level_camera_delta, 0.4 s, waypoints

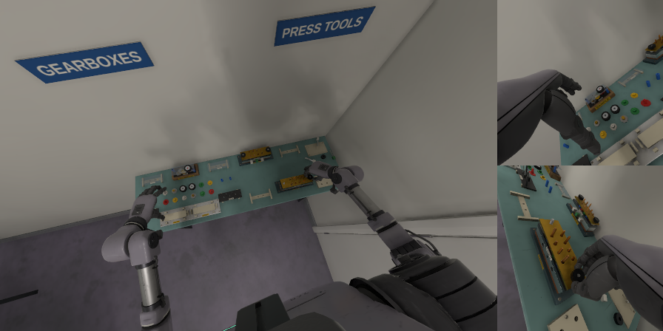R 326 852 267, 0 100 0, -79 0 62, 19, tips 13 30 123, 22 65 125, 5 63 124, -11 40 64, -27 38 58. L -354 701 108, 1 97 23, 10 23 -97, 96, tips 15 12 123, 26 -105 124, 5 -106 125, -16 -106 122, -40 -102 103. Base. Camera 933, 0 93 36, 100 0 0

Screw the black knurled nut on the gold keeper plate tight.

R500501500500552500483t506535484i498481493m500482492r500500496l500500496 L500500500 B500500500
